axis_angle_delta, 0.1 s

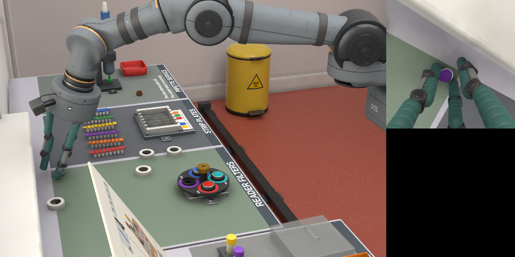R 798 -218 21, 32 -9 -94, 91 -26 33, 30. Camera 824 927 643, -25 -86 -43, -96 28 0

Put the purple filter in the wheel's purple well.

position: -0.3 0.1 0.3; gripper: 2.6
